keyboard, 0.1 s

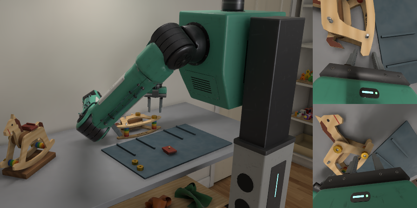R 1 563 1651, -2 100 -3, 100 2 0, 45. L -176 633 1520, 51 83 21, 38 0 -92, 45. Base. Camera 673, 1 31 95, 100 -2 0

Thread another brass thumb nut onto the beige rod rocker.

R> d3 w4 k1 q9 j2 z3 L> a5 r18 s4
